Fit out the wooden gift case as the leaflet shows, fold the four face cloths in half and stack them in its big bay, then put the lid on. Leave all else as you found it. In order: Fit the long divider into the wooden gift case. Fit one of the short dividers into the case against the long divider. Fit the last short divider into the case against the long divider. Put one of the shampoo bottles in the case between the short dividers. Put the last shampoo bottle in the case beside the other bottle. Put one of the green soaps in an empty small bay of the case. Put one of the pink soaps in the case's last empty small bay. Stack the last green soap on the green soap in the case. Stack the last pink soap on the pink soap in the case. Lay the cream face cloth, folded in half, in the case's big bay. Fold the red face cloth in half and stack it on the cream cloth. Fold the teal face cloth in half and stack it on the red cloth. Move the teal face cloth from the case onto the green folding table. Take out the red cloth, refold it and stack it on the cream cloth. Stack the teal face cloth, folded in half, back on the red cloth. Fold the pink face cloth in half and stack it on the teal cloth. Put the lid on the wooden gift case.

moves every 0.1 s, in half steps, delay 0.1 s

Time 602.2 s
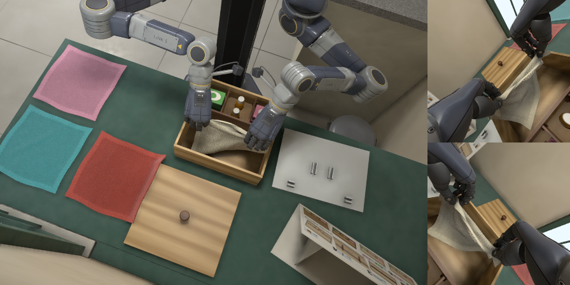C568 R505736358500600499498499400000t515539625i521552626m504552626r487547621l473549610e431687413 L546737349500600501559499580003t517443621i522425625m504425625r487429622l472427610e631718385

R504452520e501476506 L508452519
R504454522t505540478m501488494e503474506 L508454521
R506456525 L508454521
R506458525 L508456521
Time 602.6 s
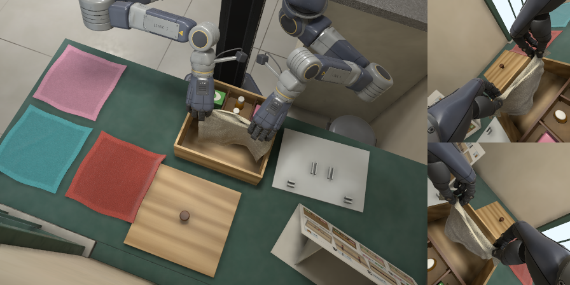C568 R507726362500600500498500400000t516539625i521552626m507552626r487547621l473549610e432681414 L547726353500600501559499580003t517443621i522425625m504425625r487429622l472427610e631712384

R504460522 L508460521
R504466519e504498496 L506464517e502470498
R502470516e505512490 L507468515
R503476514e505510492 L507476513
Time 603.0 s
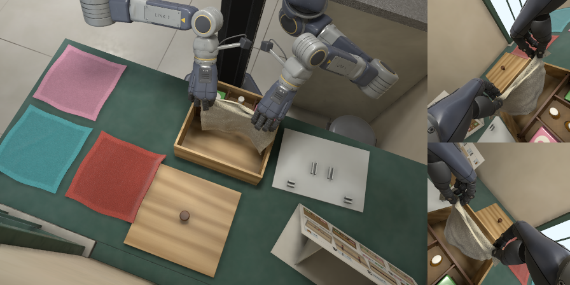C568 R508718366500600500498500400000t516539625i522552626m507552626r487547621l473549610e433680414 L549719356501600501560499580003t517443621i522425625m504425625r487429622l472427610e632706384

R501482512 L505482511
R499490508
L502496502
hold
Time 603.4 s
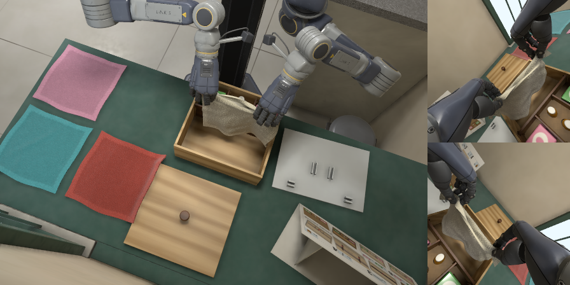C568 R508716367500600500498500400000t516539625i522552626m507552626r487547621l473549610e434680413 L549716358501600501560499580003t517443621i522425625m504425625r487429622l472427610e632704383

hold
hold
hold
hold
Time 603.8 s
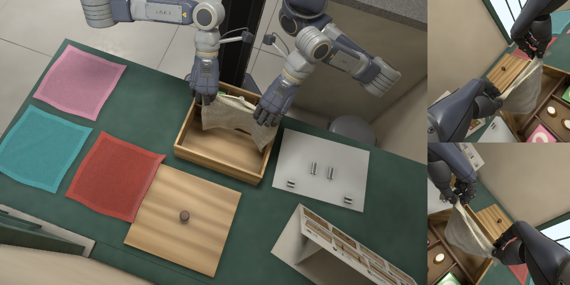C568 R508716367500600500498500400000t516539625i522552626m507552626r487547621l473549610e434680413 L549716358501600501560499580003t517443621i522425625m504425625r487429622l472427610e632704383

hold
hold
hold
hold
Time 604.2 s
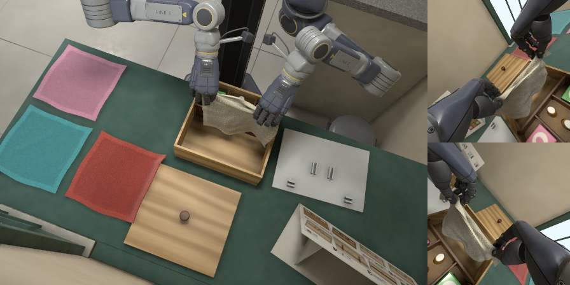C568 R508716367500600500498500400000t516539625i522552626m507552626r487547621l473549610e434680413 L549716358501600501560499580003t517443621i522425625m504425625r487429622l472427610e632704383

hold
hold
hold
hold
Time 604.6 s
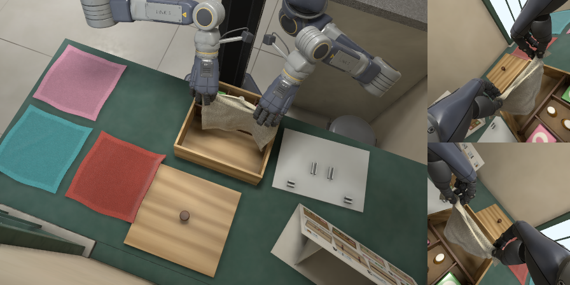C568 R508716367500600500498500400000t516539625i522552626m507552626r487547621l473549610e434680413 L549716358501600501560499580003t517443621i522425625m504425625r487429622l472427610e632704383

hold
hold
hold
hold
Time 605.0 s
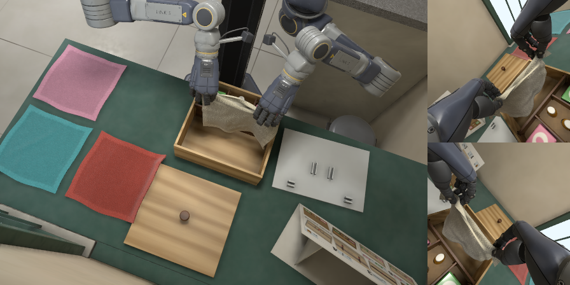C568 R508716367500600500498500400000t516539625i522552626m507552626r487547621l473549610e434680413 L549716358501600501560499580003t517443621i522425625m504425625r487429622l472427610e632704383

hold
hold
hold
hold
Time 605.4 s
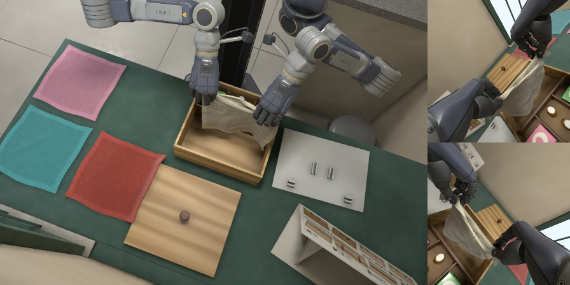C568 R508716367500600500498500400000t516539625i522552626m507552626r487547621l473549610e434680413 L549716358501600501560499580003t517443621i522425625m504425625r487429622l472427610e632704383

hold
hold
hold
hold
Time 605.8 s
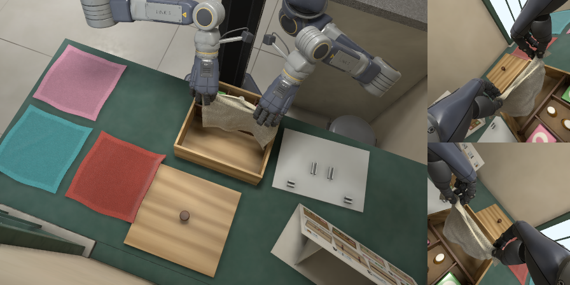C568 R508716367500600500498500400000t516539625i522552626m507552626r487547621l473549610e434680413 L549716358501600501560499580003t517443621i522425625m504425625r487429622l472427610e632704383

hold
hold
hold
hold
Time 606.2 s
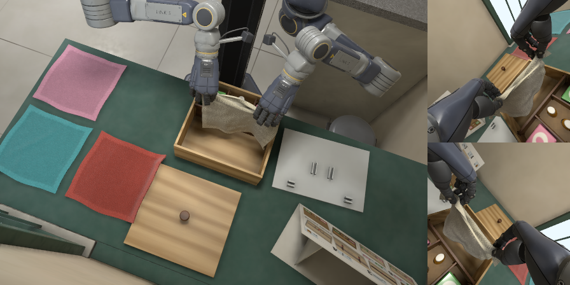C568 R508716367500600500498500400000t516539625i522552626m507552626r487547621l473549610e434680413 L549716358501600501560499580003t517443621i522425625m504425625r487429622l472427610e632704383

hold
hold
hold
hold
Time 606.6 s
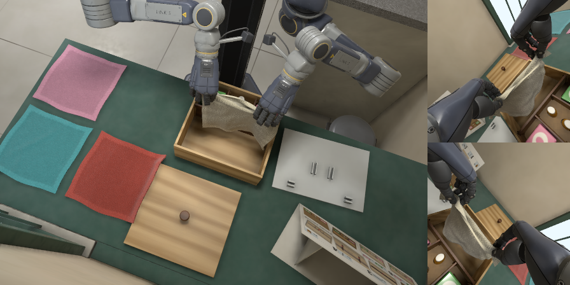C568 R508716367500600500498500400000t516539625i522552626m507552626r487547621l473549610e434680413 L549716358501600501560499580003t517443621i522425625m504425625r487429622l472427610e632704383

hold
hold
hold
hold
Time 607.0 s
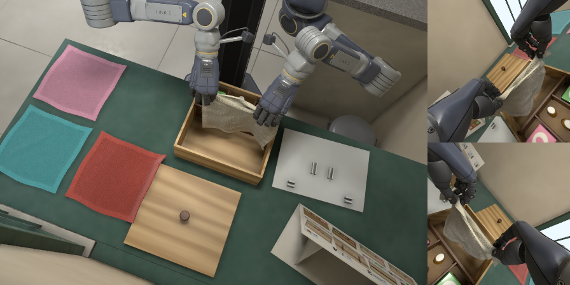C568 R508716367500600500498500400000t516539625i522552626m507552626r487547621l473549610e434680413 L549716358501600501560499580003t517443621i522425625m504425625r487429622l472427610e632704383

R499502508 L503502506
R501504514 L505504513
R504506520 L506504519
R506506525 L508506523
R507508529 L509508529
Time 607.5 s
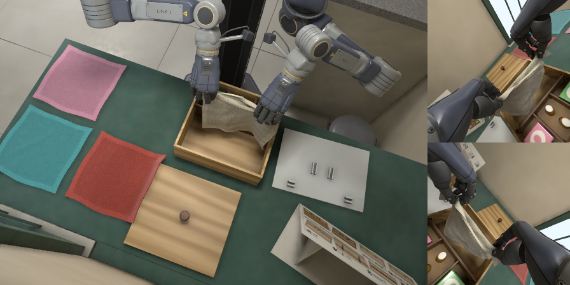C568 R509717370500600500498500400000t516539625i522552626m507552626r487547621l473549610e434680413 L550717360501600501559499580003t517443621i522425625m504425625r487429622l472427610e633705385

R507510531502500500500 L509508531500498500500
R507510531 L509508531
R509510533 L509510531
R507512531e502496500 L509512531
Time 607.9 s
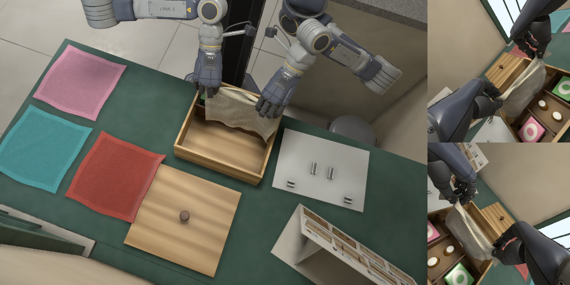C568 R511719376500600500498500400000t516539625i522552626m507552626r487547621l473549610e435680413 L552719367500600500559499581003t517443621i522425625m504425625r487429622l472427610e635707387

R505516527 L509514527
R504520519 L506518519
R501526510 L503524510e511514515
R498528502 L500526502e505516511
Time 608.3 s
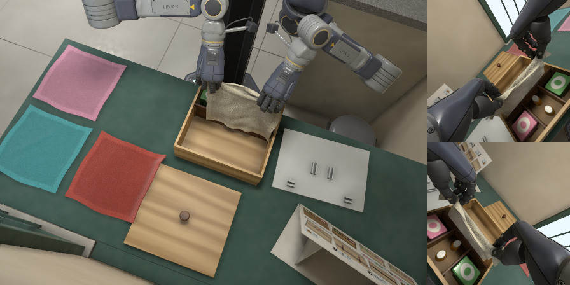C568 R513722381500600500498500400000t516539625i522552626m507552626r487547621l473549610e435680412 L553722371500600501559499581003t517443621i522425625m504425625r487429622l472427610e637710390

R496526496 L498526496e501520506
R493522487 L495522487
R490516479 L492516479
R488514475 L490514475
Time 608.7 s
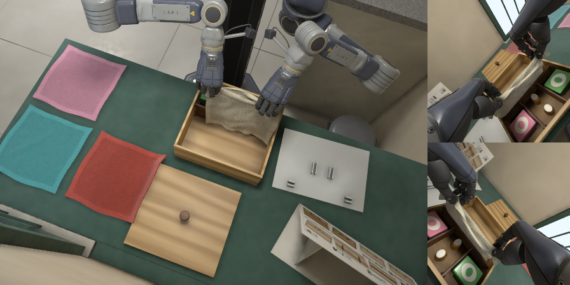C568 R512727378500600501498501400000t516539625i522552626m507552626r487547621l473549610e434683412 L553727369501600501559499581003t517443621i522425625m504425625r487429622l472427610e637713390

R487512473 L491512473
R486512475 L491512473
R488514475 L491514473
R488518475e492510503 L490516475
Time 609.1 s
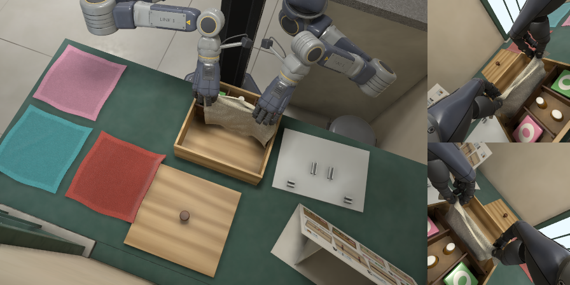C568 R510730372500600501498501400000t516539625i522552626m507552626r487547621l473549610e433686412 L551730363501600501559499581003t517443621i522425625m504425625r487429622l472427610e635715388

R488520475e492510503 L492518475
R488520477e494512501 L492520477
R490520479 L492522477
R490520479 L492522477
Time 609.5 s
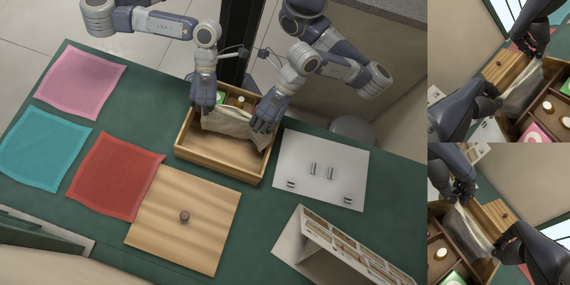C568 R508734367500600501498501400000t516539625i522552626m507552626r487547621l473549610e432688412 L549734358501600501559499581003t517443621i522425625m504425625r487429622l472427610e633718387

R490522477 L492522475
R488522477 L492520475
R488522477 L492520477
R488522479 L492522477e494506497
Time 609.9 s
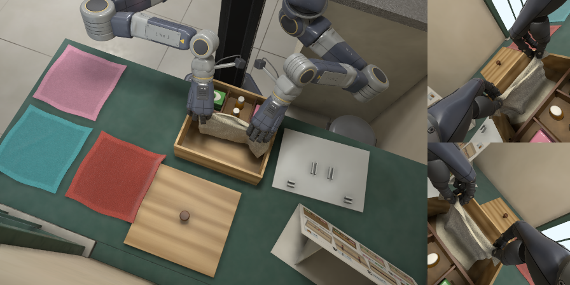C568 R506739361500600501498501400000t516539625i522552626m507552626r487547621l473549610e431692412 L547739352501600501559499581003t517443621i522425625m504425625r487429622l472427610e632721387

R488522479 L492522477
R490520479 L492522477
R488522477 L492522477
R490522477 L492522475
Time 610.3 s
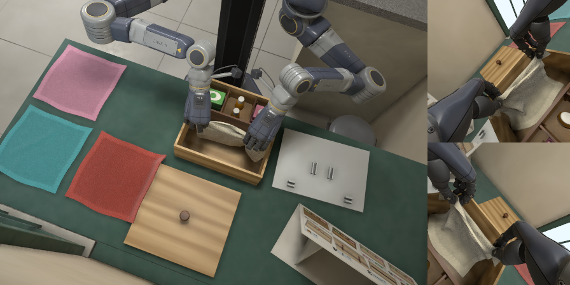C568 R504743356500600501498501400000t516539625i522552626m507552626r487547621l473549610e431695411 L545743347501600501559499581003t517443621i522425625m504425625r487429622l472427610e630722386

R490520479 L492520477
R490520481e496508502 L492520479
R490520481 L494520479
R492516483 L496518481
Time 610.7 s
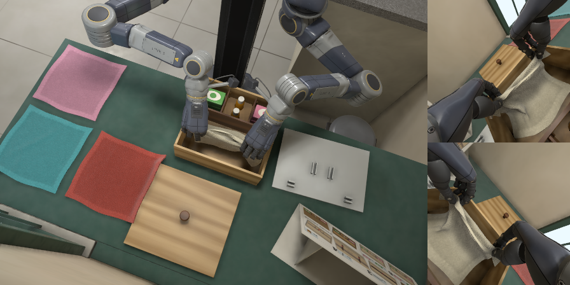C568 R503748351500600501498501400000t516539625i522552626m507552626r487547621l473549610e431697411 L543748342501600501559499581003t517443621i522425625m504425625r487429622l472427610e628725384

R491514485 L495514485
R493512487 L495512487
R493510491 L497510490
hold
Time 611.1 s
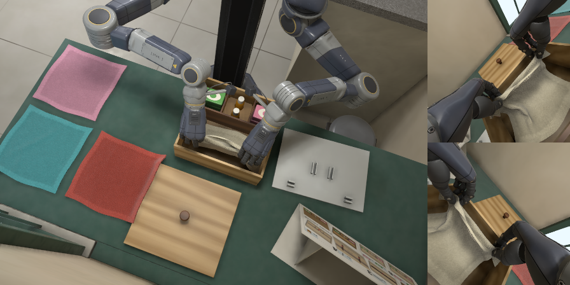C568 R502751348500600501498501400000t516539625i522552626m507552626r487547621l473549610e431699411 L542751339501600501559499581003t517443621i522425625m504425625r487429622l472427610e627726384

hold
R498500502
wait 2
R497494506 L501496506
R499488512 L503490510
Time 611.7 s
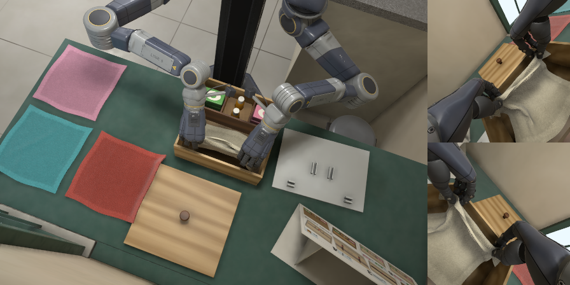C568 R501751348500600501498501400000t516539625i522552626m507552626r487547621l473549610e431699411 L542751338500600501559499581003t517443621i522425625m504425625r487429622l472427610e627726384

R500482518 L504482517e506486501
R500480520 L504478520
R502476524 L504476522
R501474526 L504474524
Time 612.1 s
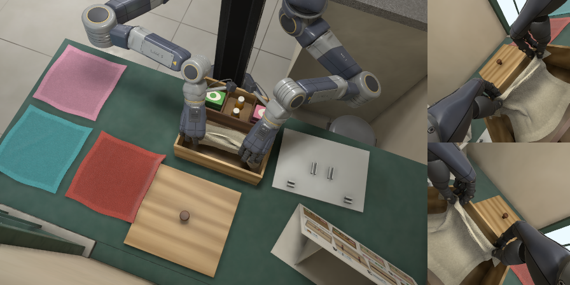C568 R502747351500600500498500400000t516539625i522552626m507552626r487547621l473549610e430697412 L542747342500600501559499581003t517443621i522425625m504425625r487429622l472427610e628723384

R501470526e493482507 L505472527498498500500
R501470526e495476508 L505470527
R503470528 L505470527
R503470528 L505470527500500500500
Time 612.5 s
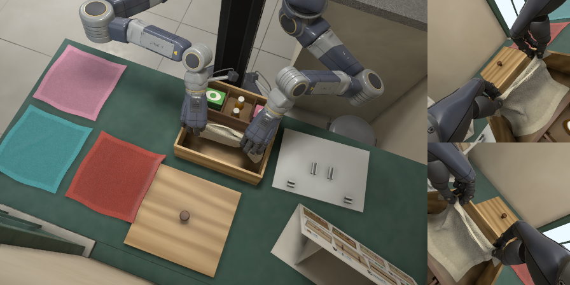C568 R503741356500600500498500400000t516539625i522552626m507552626r487547621l473549610e430692413 L543741347500600500558500581003t517443621i522425625m504425625r487429622l472427610e629720384

R503470526500500500500 L505472527
R503470526 L505472527
R503470528 L503470528e502476496
R501472528 L503470528e506472499
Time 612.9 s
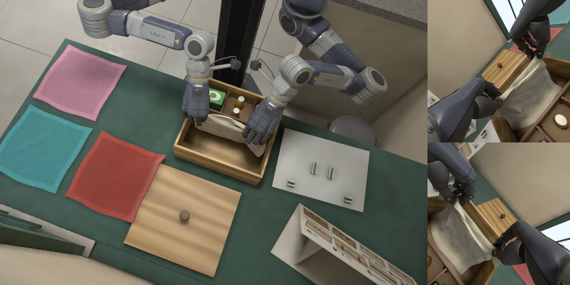C568 R504735362500600500498500400000t516539625i522552626m507552626r487547621l473549610e429689414 L544735353500600500559500581003t517443621i522425625m504425625r487429622l472427610e630716383

R499470528 L503472528e504476498
R499470528500500500500 L501470528500500500500e497482494
R499472528 L499470528e495482491
R497472528 L499472528e499478494
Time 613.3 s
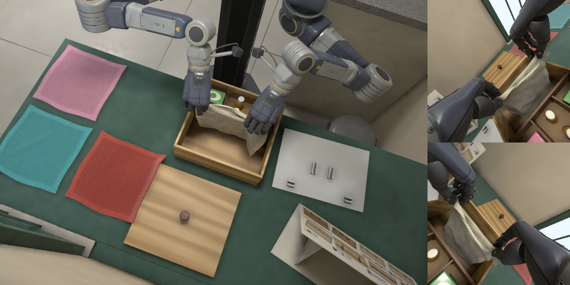C568 R504728367500600500498500400000t516539625i522552626m507552626r487547621l473549610e429685416 L544728359500600499559501581003t517443621i522425625m504425625r487429622l472427610e630712382

R497472530 L499472528
R499472530 L499472528
R501478530 L501478530
R503486532500500500500 L505486533
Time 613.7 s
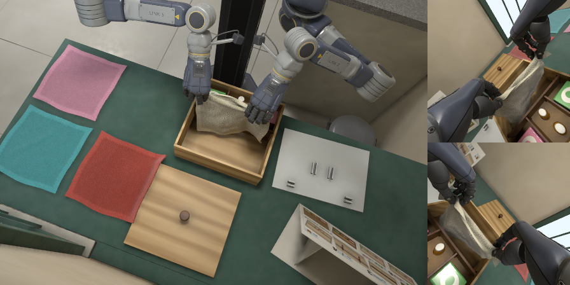C568 R504722373500600500498500400000t516539625i522552626m507552626r487547621l473549610e428682417 L544723364500600499559501581003t517443621i522425625m504425625r487429622l472427610e630707381

R507494535 L509494535
R510500537e502488502 L510500537
R512504537 L513504535
R511508533 L513510531e520490522
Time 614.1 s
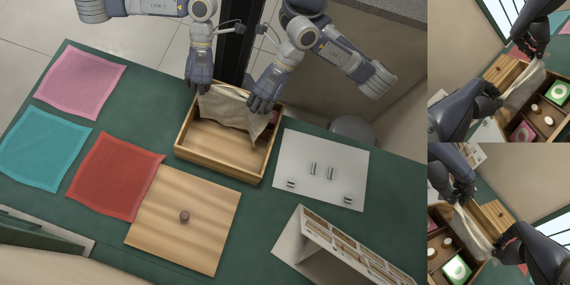C568 R506722380500600500498500400000t516539625i522552626m507552626r487547621l473549610e429680418 L546722372500600499559501581003t517443621i522425625m504425625r487429622l472427610e631706383

R506516521 L506518521e527486527
R501524508 L501524508e518496520
R495526491 L497524492
R490522479 L492520479
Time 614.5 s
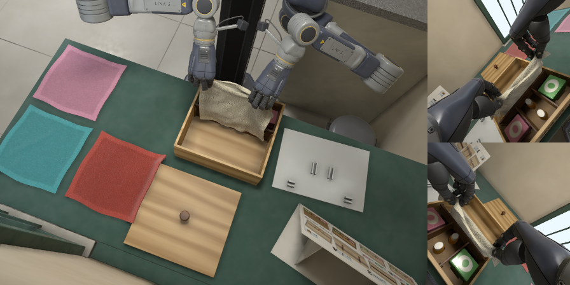C568 R507726384500600500498500400000t516539625i522552626m507552626r487547621l473549610e429682417 L547726375500600499559500581003t517443621i522425625m504425625r487429622l472427610e635706387

R487516473 L489516471
R485512468 L487512469
R487510469 L487510467
R487512469 L489512467
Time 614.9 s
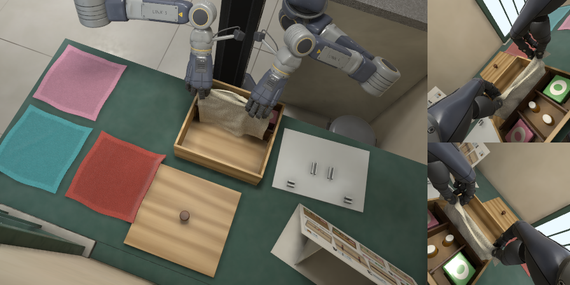C568 R505729377500600500498500400000t516539625i522552626m507552626r487547621l473549610e427685417 L545729368500600500559500581003t517443621i522425625m504425625r487429622l472427610e633708385

R489514469e494512501 L491516469
R489518469e496510502 L491518469
R489520471 L493520471e492526495
R491522471 L493522471e490528495
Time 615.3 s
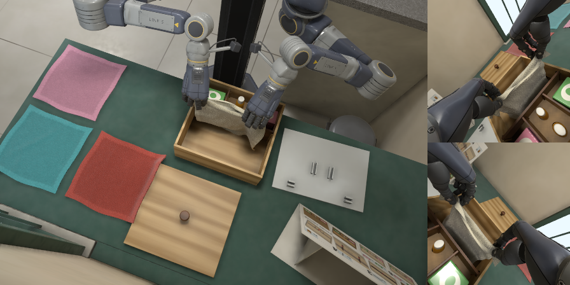C568 R502733370500600500498500400000t516539625i522552626m507552626r487547621l473549610e427688417 L543733361500600500559500581003t517443621i522425625m504425625r487429622l472427610e631712384

R491522471 L493522471
R491522471 L493522471
R491522471 L493522471
R491524471 L493522471
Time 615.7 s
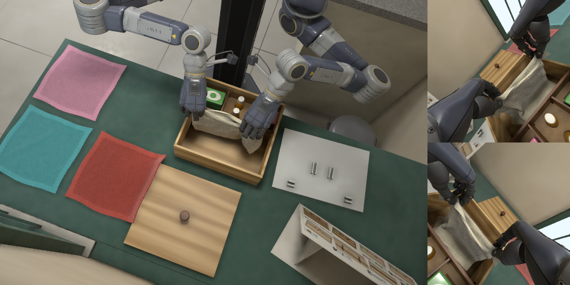C568 R501738363500600500498500400000t516539625i522552626m507552626r487547621l473549610e427691416 L541738354500600500559500581003t517443621i522425625m504425625r487429622l472427610e630716383

R493522473 L495522471
R495522471 L497522472
R497522472 L499522472
R497524472e507508493 L499524472
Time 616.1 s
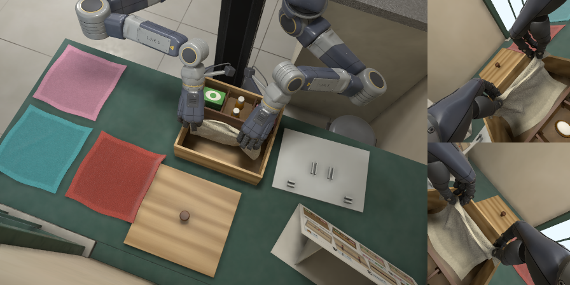C568 R500743357500600500498500400000t516539625i522552626m507552626r487547621l473549610e428695414 L540743348500600500559500581003t517443621i522425625m504425625r487429622l472427610e629720383

R499522472e509510491 L501522472
R499520474e511514489 L503520474
R498520478e507512493 L502518476
R498518480 L500518480
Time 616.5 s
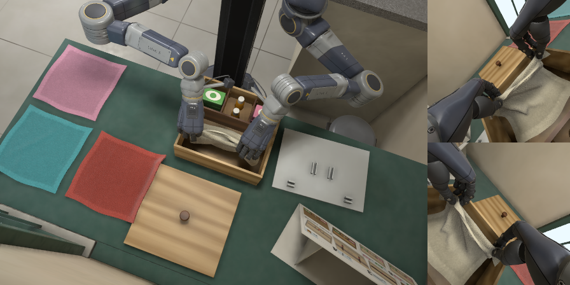C568 R500748351500600500498500400000t516539625i522552626m507552626r487547621l473549610e429697413 L541748342500600500559500581003t517443621i522425625m504425625r487429622l472427610e628722383

R498514484 L500514484
R497508490 L501508488
R498504496
L500500500
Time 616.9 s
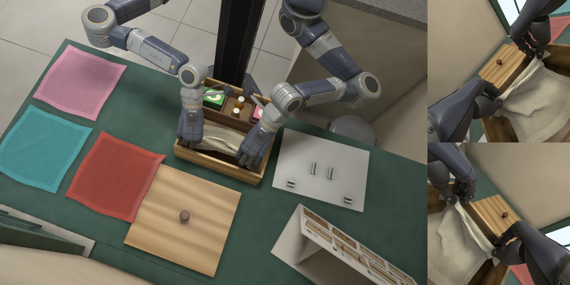C568 R500751347500600500498500400000t516539625i522552626m508552626r487547621l473549610e430698412 L541751338500600500559500581003t517443621i522425625m504425625r487429622l472427610e627724383

hold
hold
R500504504 L503504506
R501510508 L505510511
R505518515 L507516513
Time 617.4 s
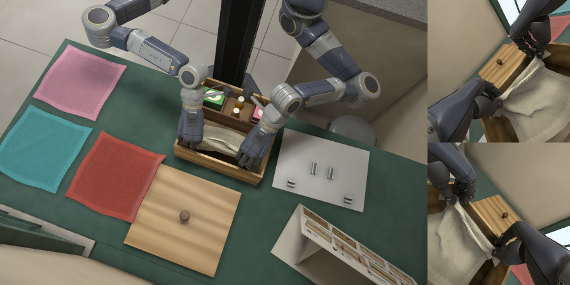C568 R500752348500600500498500400000t516539625i522552626m508552626r487547621l473549610e430699412 L541752339500600500559500581003t517443621i522425625m504425625r487429622l472427610e628725384

R506522517 L507520515e509508513
R506524517 L508524519
R506526519 L508526519
R506528519 L508526517502500500500
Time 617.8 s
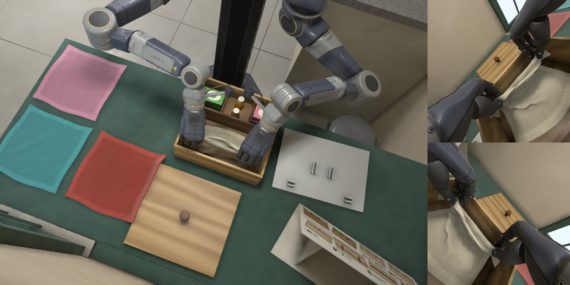C568 R502757351500600500498500400000t516539625i522552626m508552626r487547621l473549610e430702411 L542757342500600500559500581003t517443621i522425625m504425625r487429622l472427610e630728388

R506528517502500500500 L506526517
R505528513504500500500 L507528515502500498500
R503530512504500498500e500510500 L505528513504500496500
R503528512504500498500 L503528510506500497500
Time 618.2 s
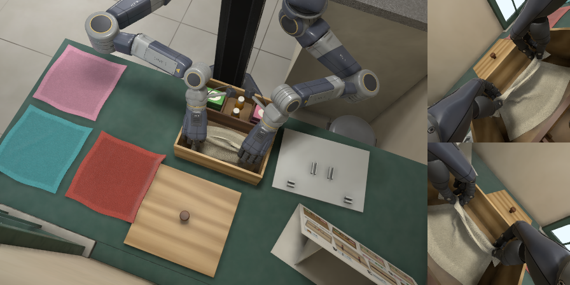C568 R503763353500600502498502400000t516539625i522552626m508552626r487547621l473549610e431705411 L544763345500600501559499581003t517443621i522425625m504425625r487429622l472427610e631731391

R501528512506500499500 L503528512506500499500
R503524514508500497500 L505526515506500497500
R504520519508500497500 L506520517508500497500
R504516519508500497500 L506516519508500497500
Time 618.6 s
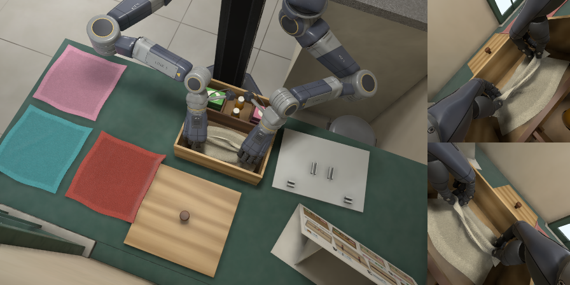C568 R504769356502600507498507400000t516539625i522552626m508552626r487547621l473549610e431708411 L545769347503600506559493580003t517443621i522425625m504425625r487429622l472427610e631733392

R504514519508500497500 L506512519508500497500
R502510516506500497500 L505508515506500497500
R503506512504500498500 L503506512504500498500e502494498
R501502508 L501504508504500498500
